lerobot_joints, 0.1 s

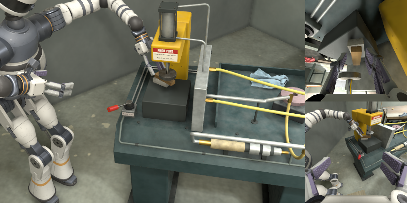R joints 149 73 64 109 -22 -58 124, 391 -157 1020, 10 90 -43, 98 -16 -10, 120. L joints 125 74 69 106 -99 -48 17, 513 341 813, 56 -18 -81, 31 95 0, 49. Torso joints 390. Camera 1153 -873 1704, -38 69 -62, 88 47 -2
{"right_j1.pos": 149.5, "right_j2.pos": 73.0, "right_j3.pos": 63.6, "right_j4.pos": 108.9, "right_j5.pos": -22.1, "right_j6.pos": -57.7, "right_j7.pos": 123.9, "right_grip.pos": 100, "left_j1.pos": 124.8, "left_j2.pos": 74.5, "left_j3.pos": 69.2, "left_j4.pos": 106.0, "left_j5.pos": -98.7, "left_j6.pos": -47.8, "left_j7.pos": 17.4, "left_grip.pos": 41, "t1.pos": 389.7}

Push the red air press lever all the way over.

{"right_j1.pos": 149.5, "right_j2.pos": 73.0, "right_j3.pos": 63.6, "right_j4.pos": 109.0, "right_j5.pos": -22.2, "right_j6.pos": -57.7, "right_j7.pos": 123.9, "right_grip.pos": 100, "left_j1.pos": 127.8, "left_j2.pos": 80.0, "left_j3.pos": 69.6, "left_j4.pos": 114.0, "left_j5.pos": -100.3, "left_j6.pos": -51.7, "left_j7.pos": 19.9, "left_grip.pos": 41, "t1.pos": 389.7}
